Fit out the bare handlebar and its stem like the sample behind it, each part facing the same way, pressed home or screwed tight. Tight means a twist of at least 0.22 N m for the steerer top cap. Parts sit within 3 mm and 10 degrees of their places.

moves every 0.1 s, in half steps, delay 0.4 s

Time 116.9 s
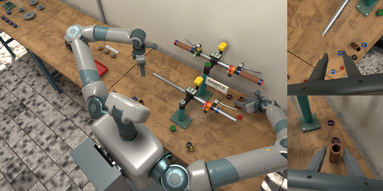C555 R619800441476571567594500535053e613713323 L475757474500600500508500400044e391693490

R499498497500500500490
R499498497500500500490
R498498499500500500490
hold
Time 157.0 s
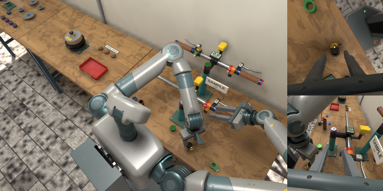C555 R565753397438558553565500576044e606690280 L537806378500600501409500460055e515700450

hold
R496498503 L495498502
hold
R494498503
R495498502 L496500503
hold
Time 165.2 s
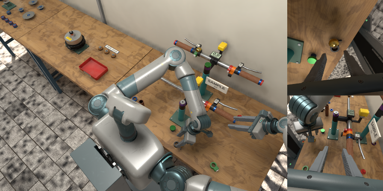C555 R584754381445569547565500576044e604699266 L520804381458590507482499402055e519707447

hold
L497500501
hold
L497500501500500500500
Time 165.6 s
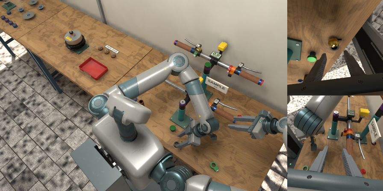C555 R584754381445569547565500576044e604699266 L520804380448585509483500402055e521711444

L496502500
L487522502
L482544504
L479554505
L480552503
L486540502
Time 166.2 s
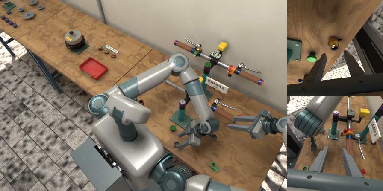C555 R584754381445569547565500576044e605699266 L520805381448585509483500402055e521712444

L488528501
L493516501
hold
hold
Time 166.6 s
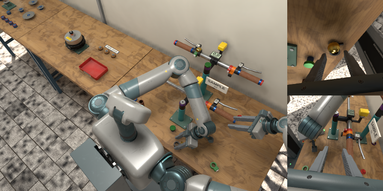C555 R584754381445569547565500576044e605699266 L517814381448585509482500402055e521718444

L497498501500500500460
L497498501500500500460
L497498501500500500460
L498498499500500500490
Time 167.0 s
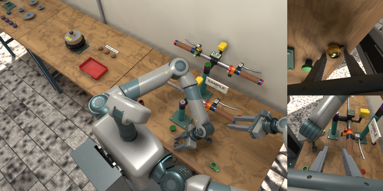C555 R584754381445569547565500576044e605699266 L516816381448585509483500402055e522719444

L498498499500500500490
L496498498500500500490
hold
hold
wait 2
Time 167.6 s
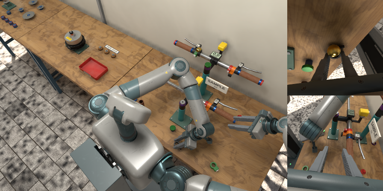C555 R584754381445569547565500576044e604699266 L516816381447585509483500402034e522719444

L497478501
L496452503
L496420507496502495500
L490400515489504490500
L479392536482506484500
L464396560479506480500
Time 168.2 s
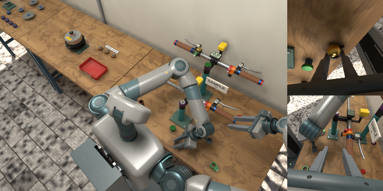C555 R584754381445569547565500576044e604699266 L516813381448585509483500402034e521717444

L452410583476508476500
L447424597475508475500e355448639
L444440604474508473500
L443450608475510471500
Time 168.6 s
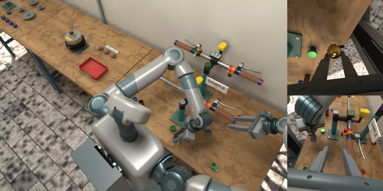C555 R584754381445569547565500576044e605699266 L514796386456590503479493402034e512704457

L443460610476510467500e292500626
L443468613476510467500e274504608
L444474611477510466500e262518588
L448478608478510464500e255538566
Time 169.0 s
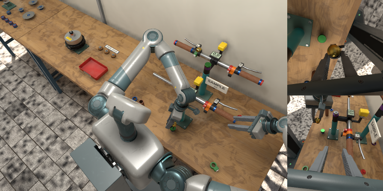C555 R584754381445569547565500576044e604699266 L505785404471595491472482406034e484697481

L448482608479508462500e252558542
L451484607479508462500e256566517
L451486612481508463500e261570495
L451488615481508459500e275570468
